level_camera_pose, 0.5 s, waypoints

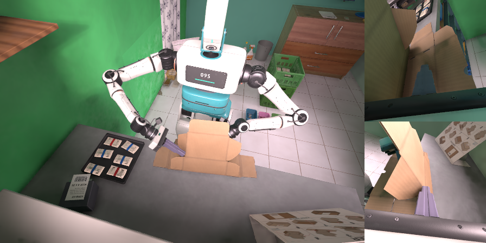R 13 803 490, 81 51 -29, -22 -18 -96, 0. L 113 859 530, -80 51 -32, 0 54 84, 0. Base. Camera 878, 1 75 66, 100 -2 0
R503701372581551471478482404000 L528715383420551468500554584000 B500500500

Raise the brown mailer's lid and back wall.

R499692372582551473479483404000 L529717381422553467501553585000
